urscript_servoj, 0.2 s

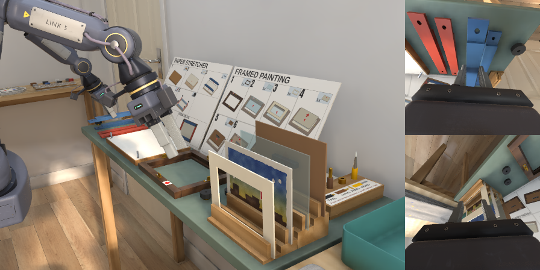R joints 20 10 -20 89 -19 45 14, 416 -577 184, 29 -31 -91, 73 69 0, 42. L joints -16 30 -27 104 -9 21 -1, 546 259 64, 43 0 -90, 0 100 0, 27. Torso joints 439. Base. Camera 97 -1237 440, 48 82 -31, 86 -51 -5
servoj([0.3542, 0.1673, -0.3474, 1.5526, -0.3318, 0.7829, 0.2381]) # right
rq_move(158) # right
servoj([-0.2876, 0.5229, -0.4709, 1.8212, -0.1593, 0.3625, -0.0184]) # left
rq_move(191) # left
set_torso([0.439])
set_base([0.000, 0.000, 0.0000])

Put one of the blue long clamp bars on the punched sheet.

servoj([-0.2756, 0.3963, -0.4416, 1.8910, -0.1965, 0.3519, -0.1071]) # left
rq_move(255) # left
set_base([0.000, 0.000, 0.0005])
